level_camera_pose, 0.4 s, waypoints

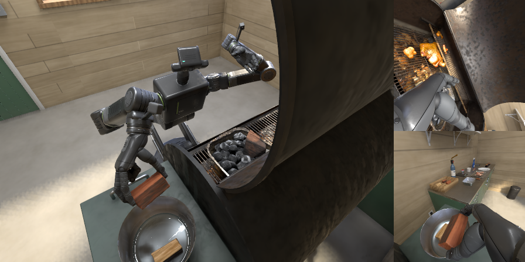R -125 449 245, 44 79 -43, -69 -1 -72, 86, tips 14 -4 124, 24 97 125, 6 97 125, -10 43 56, -22 42 51. L 218 390 842, -30 -12 -95, -89 -32 32, 96, tips 15 12 123, 21 -106 124, 4 -106 125, -13 -107 122, -28 -104 102. Camera 1620, 0 71 71, 100 0 0
R469612311544579457431499428086t500500500i500500500m500500500r500500500l500500500 L555598460470488405411468532096t500500500i500500500m500500500r500500500l500500500

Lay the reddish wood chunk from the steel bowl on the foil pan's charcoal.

R481597343570560461451501413072t502520502i500488502m500492500 L555598460471488405411468532096
